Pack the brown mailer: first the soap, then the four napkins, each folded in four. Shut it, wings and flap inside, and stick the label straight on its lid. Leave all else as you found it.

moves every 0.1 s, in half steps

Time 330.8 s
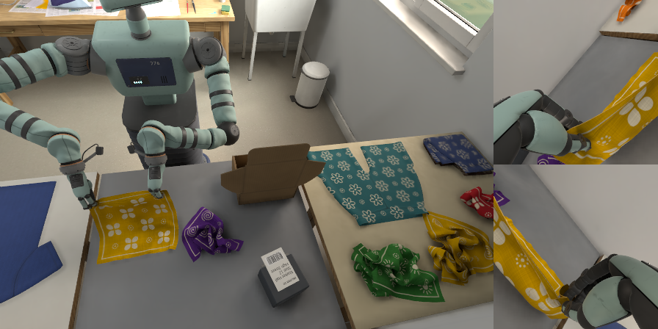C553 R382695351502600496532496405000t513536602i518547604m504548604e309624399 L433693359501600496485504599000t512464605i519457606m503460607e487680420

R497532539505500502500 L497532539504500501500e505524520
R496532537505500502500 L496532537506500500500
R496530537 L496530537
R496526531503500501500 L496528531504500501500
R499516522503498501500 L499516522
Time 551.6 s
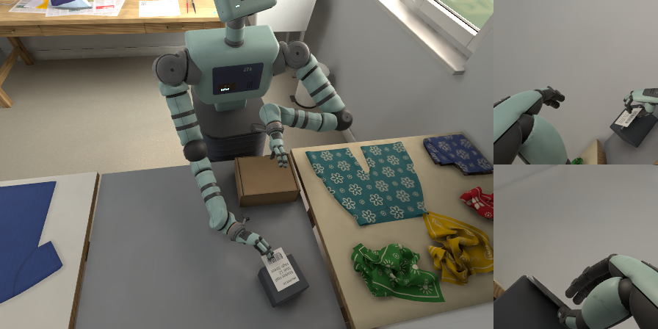C553 R526711316568542440531409472015t513527603i518554605m504556605e457697411 L532683387511574434488567573081t513531588i517390589m503389591e598674441

Rm500501500
Rt500497501
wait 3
Rt500506500i500495500m500496500
hold
Ri500494500m500496500
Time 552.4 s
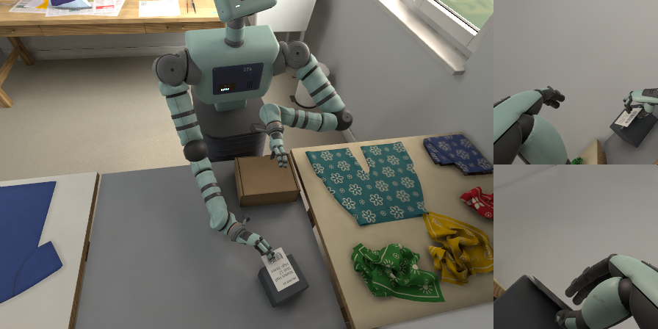C553 R526711316568542440531409472018t513524605i518555606m504555605e457697410 L532683387511574434488567573081t513531588i517390589m503389591e598674441

Rt500505500i500494500m500495500
Rt500505500i500494500
Ri500494500m500495500
Rt500505500i500494500m500495500
Rt500505500i500494500m500495500
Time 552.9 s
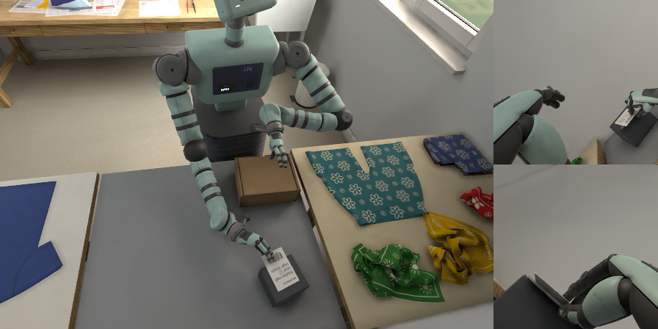C553 R526711316568542440531409472002t513532605i518546606m504547605e457697410 L532683387511574434488567573081t513531588i517390589m503389591e598674441

Rt500505500m500495500
Rt500504498i500495498m500499499
Rt501512495i499490496m500498498
Rt502518492i498486494m500495497
Rt502520491i498485493m500495497
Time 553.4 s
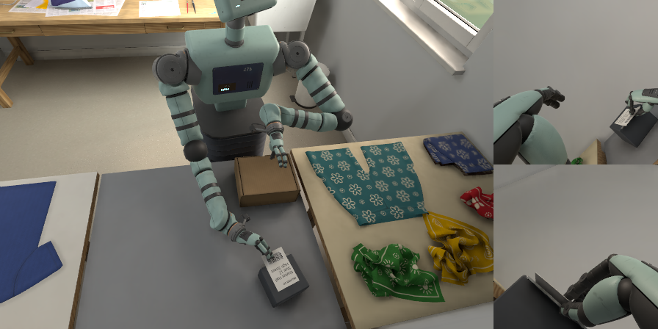C553 R526711315568542439531409472000t513534604i517544606m504545605e457697410 L532683387511574434488567573081t513531588i517390589m503389591e598674441

R497494503i499484493m500495497
R495492504
R496488506
R494484508m501496499
R494482508
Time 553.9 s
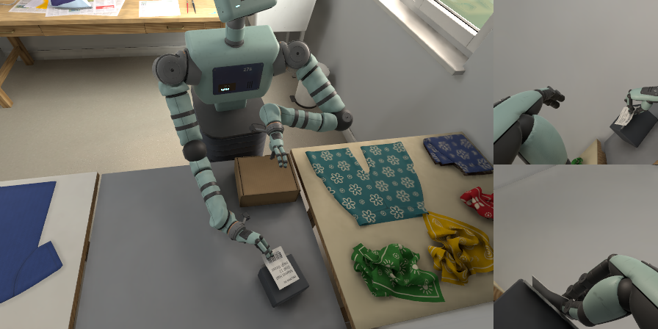C553 R526709316568542439531409472000t513536604i519543606m503544604e456698411 L532683387511574434488567573081t513531588i517390589m503389591e598674441

R495482510
R494484508
R496486508t501511496i498490496m500498499
R498490505
hold
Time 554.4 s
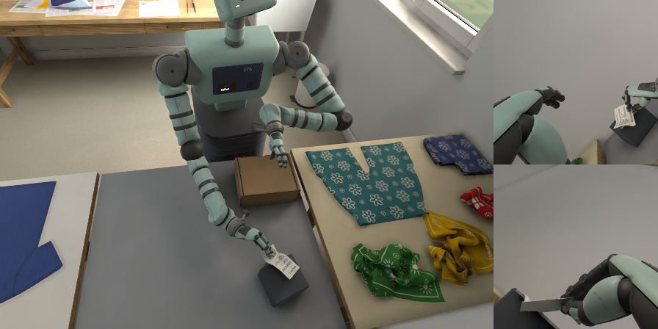C553 R525706318567542440531409472000t513536604i519542605m504543605e453700413 L532683387511574434488567573081t513531588i517390589m503389591e598674441

hold
hold
Rt502512494i497490495m500497498
R499496503t502511495m500498498
R498490505t502509497i498492497m500499499
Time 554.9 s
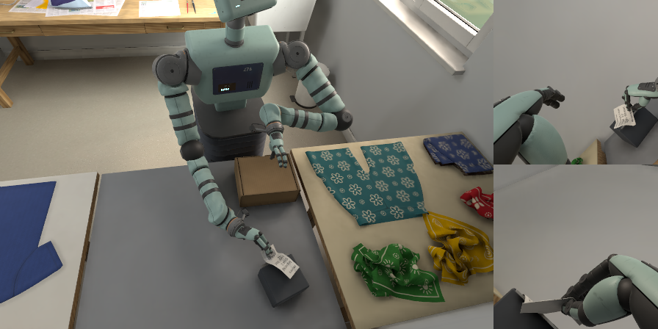C553 R525706318568542440531409472000t512536603i517542605m504543604e453700413 L532683387511574434488567573081t513531588i517390589m503389591e598674441

R496484508t503507498i500493498
R494478508t503505499i500494498m500500501
R493474511e475504496
R493472511t502505498i500496498
R494470513
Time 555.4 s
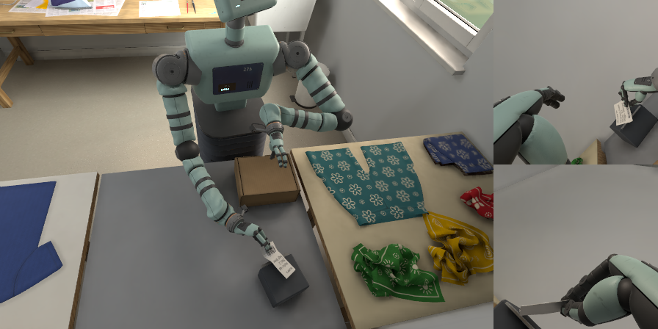C553 R524702319567542439532409472000t512535604i517541605m504544605e448701413 L532683387511574434488567573081t513531588i517390589m503389591e598674441

R494470513t503505498i500497499
R494472513
R496476512i499499499
R496482508
R498490505
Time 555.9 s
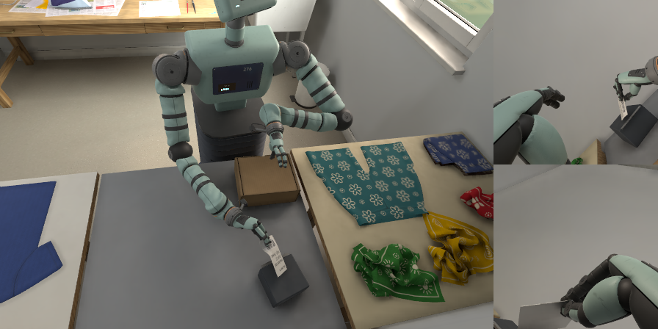C553 R523695322567542439531409472000t512534604i517541605m504544605e441702412 L532683387511574434488567573081t513531588i517390589m503389591e598674441

Ri500498499
hold
hold
R499488503 L507496502501502497500t500495506i500506505m500506505
R499480503 L513492502503506497500t500490509i500511509m500512509
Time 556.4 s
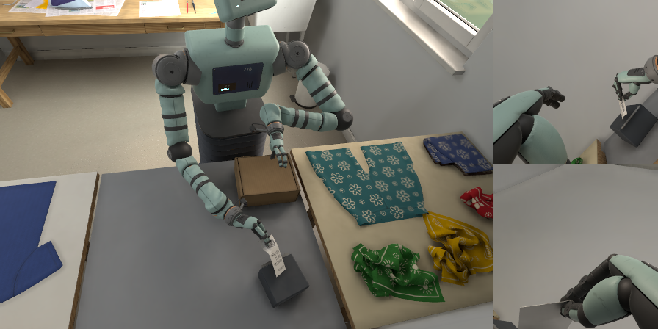C553 R523694322567542439531409472000t512534604i518541605m504544605e441701412 L533683387511574434489567574081t513530589i517391590m503390592e599673442

R499478504 L517490500505508496500t500489509i500511509m500513509
R498478505 L506494500508512497500t500491506i500511508m500513508e514524540
R498476505 L512492498505512496500i500513508m500512507e482618600
R499472509 L528488496504510492500t500497502i500513507m500512505e448654630
R498470511 L538488493504512492500t500496502i500514504m500512502e452604604
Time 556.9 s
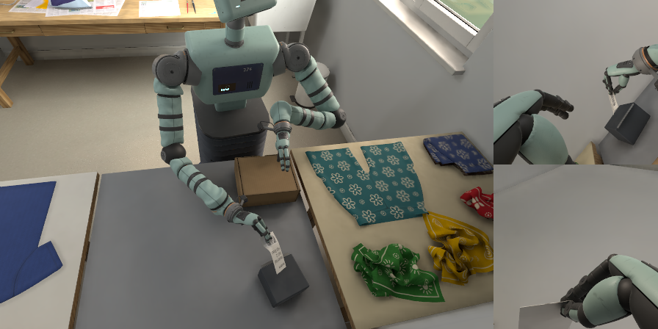C553 R523689323567542439531409472000t512534604i518541605m504544605e435699408 L537681386508578438499562578081t513518599i517409603m503409605e597690459

R498472511501502496500 L533490491504514492500t500494503i500513502m500512501e496524550
R498478511504504492500 L528492488505516490500t500492504i500510500m500512500e534474513
R498482513505504490500 L527490486507516491500t500491504i500511500m500513500e551452499
R499482515504506488500 L526490484509518490500t500489503i500512500m500512500
R500480519504508488500 L524490483509518490500t500489501i500511500m500507500
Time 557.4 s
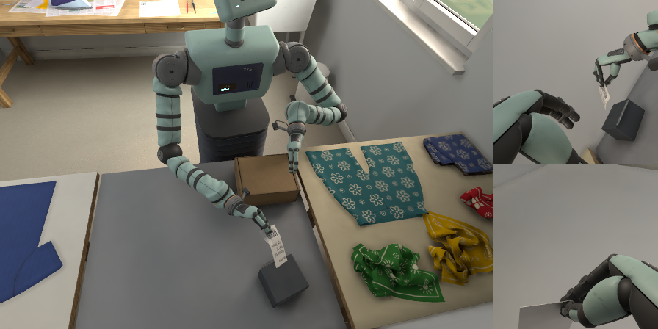C553 R522683326568539438524408468000t512534604i518541605m504544605e433700408 L546679382505582443517556581067t513508604i517428605m504428605e604685465

R499482522504508488500 L526488483507518491500t500491500i500505500m500505500
R500482523506506487500 L524488479509518490500t500489500i500503500m500504500
R498484524506506487500 L522490478510518492500t500489500m500503500
R498486526506508487500 L521490476510518492500t500498500m500501500
R500486525504508488500 L519490474509518490500t500496500i500504500m500502500
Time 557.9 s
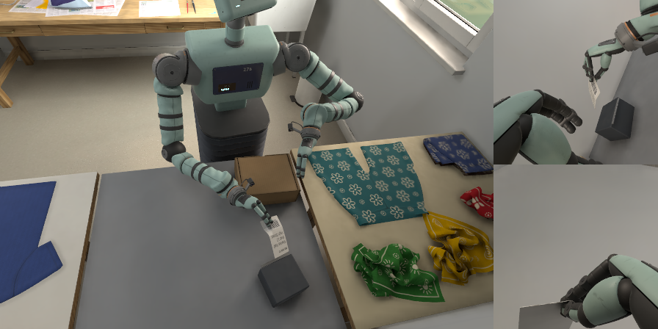C553 R522679332568535436511408461000t512534604i518541605m504544605e435703414 L552677376503586449535546581046t513493605i517434605m504434605e614669464

R500488525504506488500 L517492475509520490500t500499500i501500500m500501500
R498488526506506487500 L514494474510520492500t500495500
R499490528505508485500 L510494473509518490500t500495500m500499500
R499492528505508485500 L506494475507518491500t500499500i499500500m500499500
R498492526506508487500e523512536 L504494475508516493500t500496500i500503500m500501500
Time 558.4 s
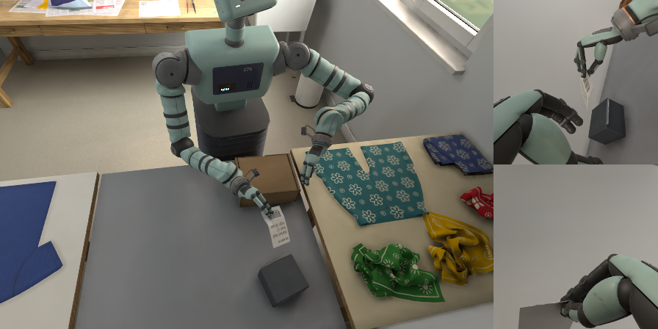C553 R523677339568531433497410456000t512534604i518541605m504544605e441708425 L556677369502590457553536577042t513489605i518434605m504434605e617657459

R497492527505508485500e519508529 L502494474508516493500t500498500i499500500m499500500
R497494527507508485500e517508530 L499496473507516491500i500499500m499500500
R499492528507508485500e516508528 L499496473507516491500m500499500
R499492528505510485500e513506525 L500496475507516491500
R497492529505510483500e509504520 L500496475508516493500
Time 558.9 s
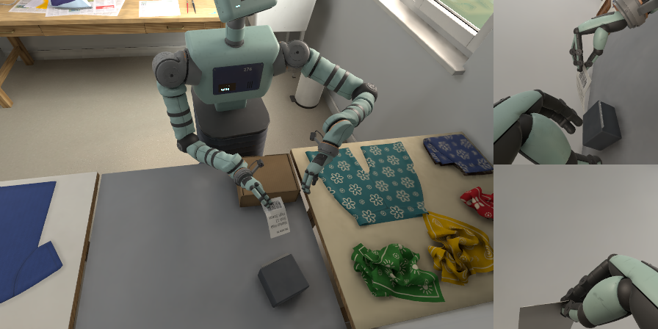C553 R523676346566526429481415451000t512534604i518541605m504544605e445710433 L557676361503593463567525570040t513487605i517434605m503434605e615652451

R498494530507508483500e504504518 L499496473510516492500
R499494532507508485500e503504514 L496498472509516490500
R498496530507508485500e501502510 L495498472507516491500
R498496530507508485500e501502508 L493500473507516491500
R499496532505508485500e501500508 L492500471507516491500
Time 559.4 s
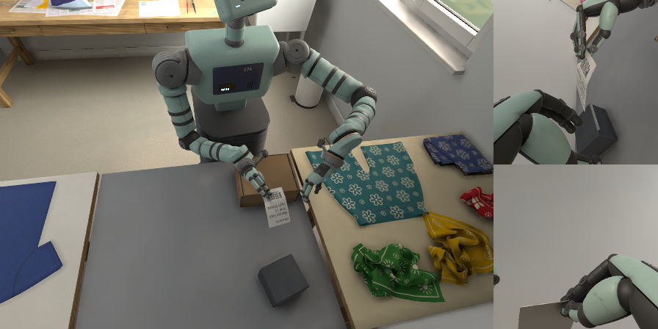C553 R522675354563521426464423447000t512534604i518541605m504544605e446711437 L557677354505596471579514560040t513487605i517434605m503434605e610649441

R499496532505508485500e502500506 L492500471507516491500
R498496526504508488500e503500503 L492498477506512494500
R498498520504506492500e503500501 L492498484505508496500
R498498511502502495500 L495496491501504497500
L496496499499502498500
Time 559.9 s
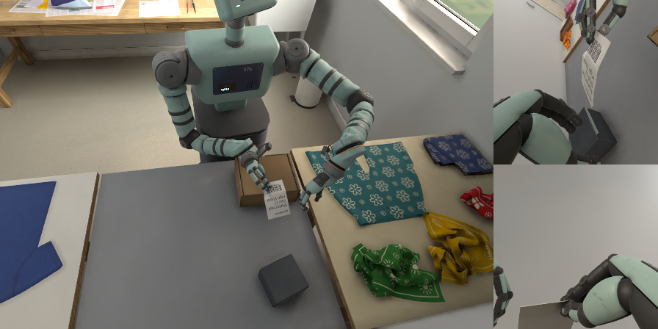C553 R522675360561519423454429447000t512534604i518541605m504544605e446712439 L556677348507597476585507552040t513487605i517434605m503434605e604648434

R499496503
L499498503
hold
B494504497
B483511492
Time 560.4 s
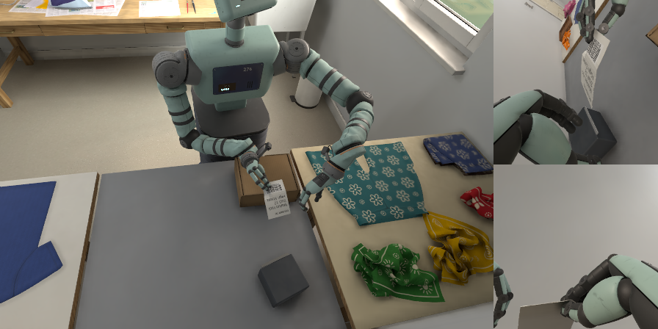C553 R522675360561519423454429447000t512534604i518541605m504544605e446712440 L556678348507597476585507552040t513487605i517434605m503434605e604648434

B471519486
B462526482
B455531479
B452533477
B451534476
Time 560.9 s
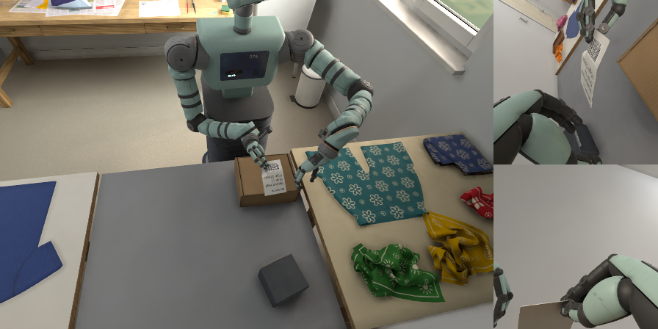C553 R522675381556518419451429450000t512534604i518541605m504544605e451712468 L554677366506597475588507547040t513487605i517434605m503434605e609648451

B454532477
B460528480
B468522485
B478515490
B490507495
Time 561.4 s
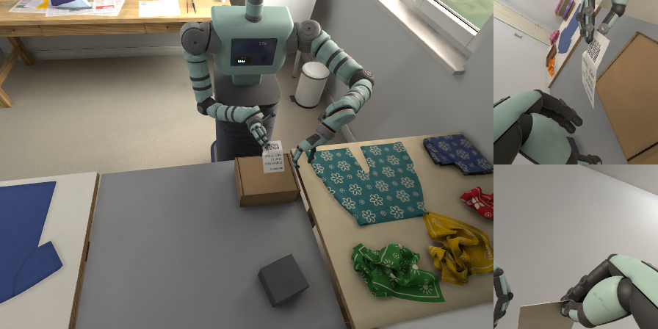C553 R524675404550518415447429454000t512534604i518541605m504544605e458711492 L555677388504597474592507540040t513487605i517434605m503434605e614648465

hold
Rt504505499i500499500m500499499
hold
hold
hold
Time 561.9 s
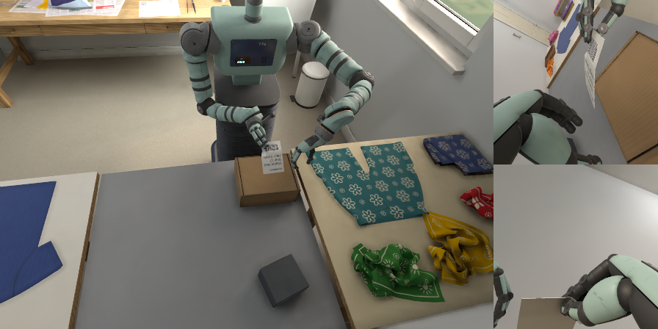C553 R523675403549519415447429453000t513535604i518543606m504544604e458712493 L554678386504597475592507539040t513487605i517434605m503434605e614648465

Ri499496498
hold
hold
hold
R498504501498500501500 L492500501500504500500
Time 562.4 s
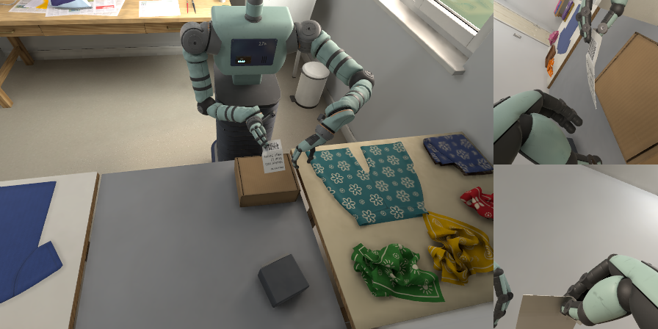C553 R523675404549518415447429454000t513535604i517543605m504544604e459712493 L554678387504597475592507539040t513487605i517434605m503434605e614648465

R498514501497500503500e479498482 L484504502501508497500
R497524497493500505500e466496470 L477510500503514497500
R495528493492500507500e464494464 L470512498505518496500
R495528493492500507500e465492461 L467516497505518496500
R497526497492502507500e470490464 L465516497502518495500
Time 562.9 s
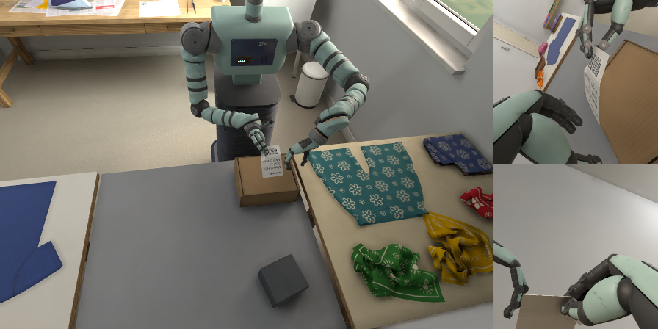C553 R523682402548516414451424458000t513535604i517543605m504544604e451710486 L548681386503597477596503527040t513487605i517434605m503434605e608649461

R497524499492502507500e477490470 L468516499502520495500
R498520501493500505500e484490478 L470514498503518497500
R498518501495500504500e491494486 L470516498504510499500
R498516501 L470518500502504499500
R499514503 L470520500
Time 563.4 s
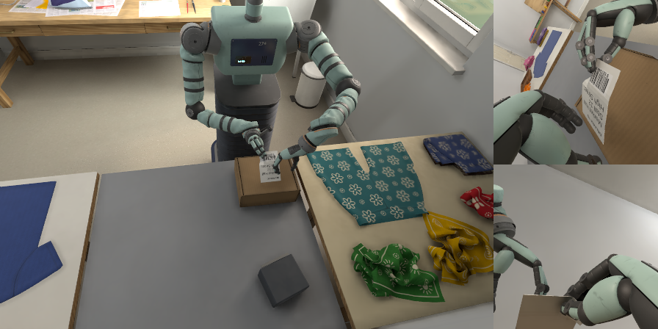C553 R522688402547513413454419463000t513535604i517543605m504544604e447709481 L540687385503598480599500515040t513487605i517434605m503434605e599651456

R499512503 L471520497
R499512503 L472518499
R499510503497500499500 L472518499
R499508503 L470520500
R501506502 L472520499
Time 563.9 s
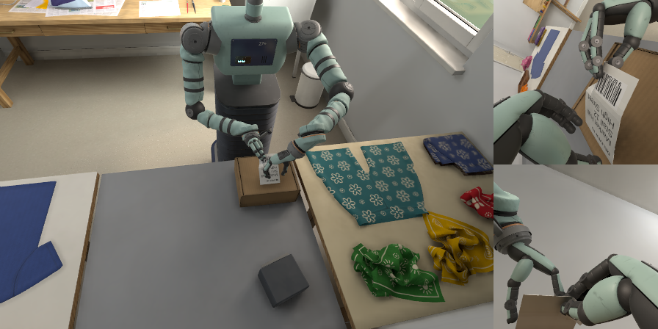C553 R522692402547512412453419464000t513535604i517543605m504544604e447709482 L533692384503598480599500515040t513487605i517434605m503434605e594654455

R501502502 L478516499
R499500503 L485510501
L492504501
hold
hold
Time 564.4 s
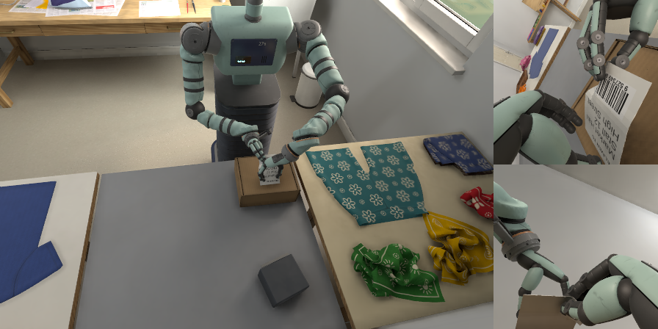C553 R522693402547512412453419464000t513535604i517543605m504544604e447709482 L529696383503598480599500515040t513487605i517434605m503434605e590656454

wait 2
R501498502 L499500503
R501500502 L499504503
R499504503 L501508504
R499506503498502501500 L501510504
R501504502 L501510502
